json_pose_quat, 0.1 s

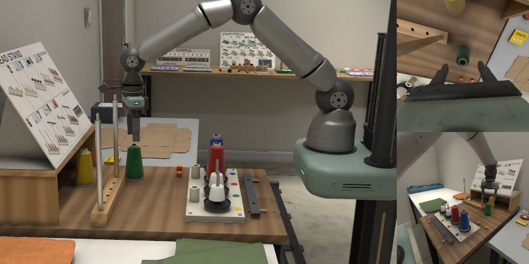R 647 43 944, 0 1 -100, 33 -95 -1, 72. Camera 442 1478 1353, 1 -96 -27, -100 -1 2
{"arm": {"position": [0.647, 0.043, 0.944], "rotation": [0.003, -0.986, -0.165, 0.001], "gripper": 0.072}}

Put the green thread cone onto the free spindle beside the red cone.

{"arm": {"position": [0.647, 0.043, 0.937]}}
